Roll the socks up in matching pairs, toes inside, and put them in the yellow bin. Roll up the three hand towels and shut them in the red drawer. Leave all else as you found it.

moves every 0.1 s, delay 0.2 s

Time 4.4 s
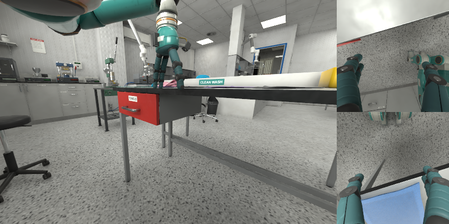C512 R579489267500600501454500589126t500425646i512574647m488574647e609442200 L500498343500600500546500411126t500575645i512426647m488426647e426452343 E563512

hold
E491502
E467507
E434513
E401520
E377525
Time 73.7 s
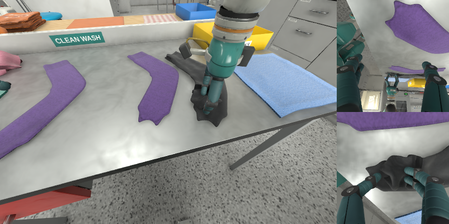C550 R526553304500600501525499597049t500466645i512533646m488533647e596468300 L426533277556582515475500597126t500575645i512426647m488426647e383430219 E485550

Rt500505500i500495500m500495500
Rt500505500m500495500
Rt500505500i500496500m500495500
Rt500505500i500496500m500495500
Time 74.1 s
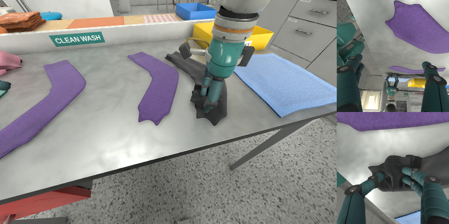C550 R526553304500600501525499597039t500471646i512528646m488529647e596468300 L426533277556582515475500597126t500575645i512426647m488426647e383430219 E485550

R501503499t500505500i500496500m500495500
Rt500505500i500496500m500496500
Rt500505500i500496501m500496501
Rt500505500i500496501m500496501
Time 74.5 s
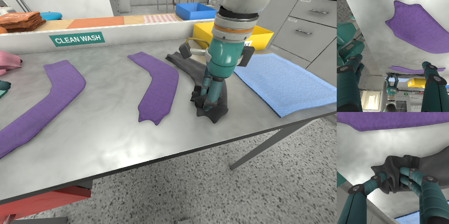C550 R526553304500600501525499597027t500478646i512522646m488523646e596468299 L426533277556582515475500597126t500575645i512426647m488426647e383430218 E485550

Rt500505500i500496501m500496501
Rt500505500i500495500m500495500
Rt500505500i500495500m500495500
Rt500505500i500495500m500495500
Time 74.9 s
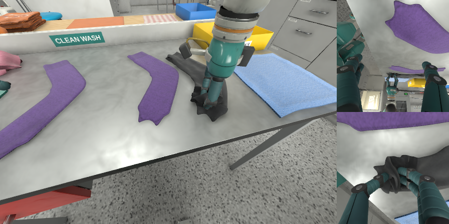C550 R526553304500600501525499597017t500484646i512518647m488519647e596468299 L426533277556582515475500597126t500575645i512426647m488426647e383430219 E485550

Rt500505500i500496500m500495500
Rt500505500i500496501
Rt500506500i500496501m500496501
Rt500506499i500496500m500496500
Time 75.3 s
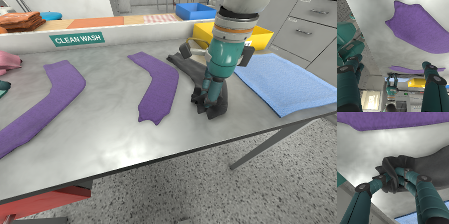C550 R526553304500600501525499597006t500489646i512512646m488513646e596468299 L426533277556582515475500597126t500575645i512426647m488426647e383430219 E485550

Rt500507499i500495500m500495500
Rt500502499i500499500m500494500
R500503499m500497500
Rt500509496i500494498m500495498
R501503499t500514494i500491496m500492496
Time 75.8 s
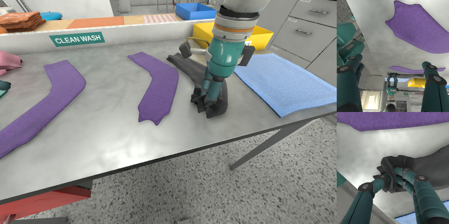C550 R526553304500600501525499597002t500492647i512510647m488511647e596468299 L426533277556582515475500597126t500575645i512426647m488426647e383430219 E485550

Rt500518492i500488495m500489495
hold
R500502499t500516492
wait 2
R500497499498500500500
R500492498496499501500
R500485499495498502500
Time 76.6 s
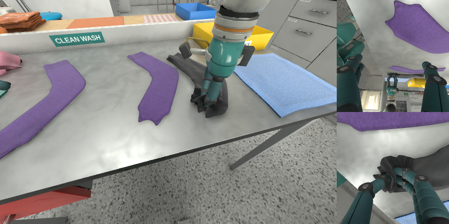C550 R526553304500600500525500597000t500493646i512509647m488510647e596468299 L426533277556582515475500597126t500575645i512426647m488426647e383430218 E485550

R500481500493498502500
R501479501490498502500
R501479502487499502500
R501479504486500503500
